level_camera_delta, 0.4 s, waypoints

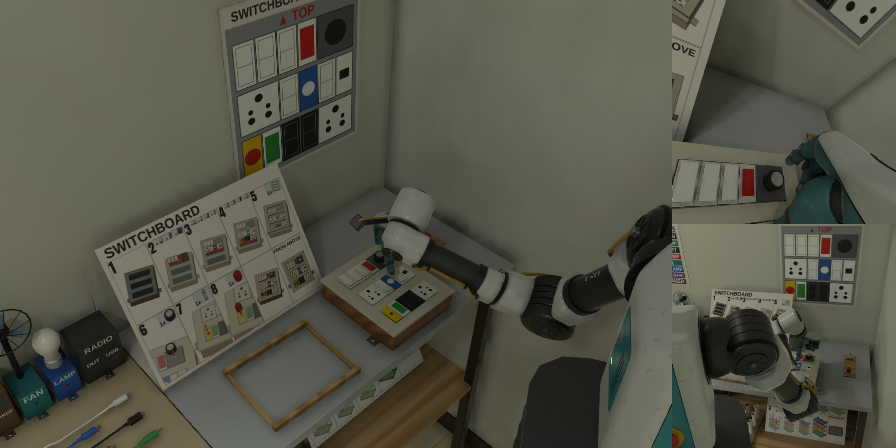R 108 958 1089, 0 100 0, -22 0 97, 60, tips 14 -5 124, 15 98 126, 6 43 74, -10 40 66, -21 39 60. Base. Camera 1051, 0 63 78, 100 0 0

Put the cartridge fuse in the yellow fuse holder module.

R510493551502493501482t500510499i501481481m500500500l500500500 B500500500
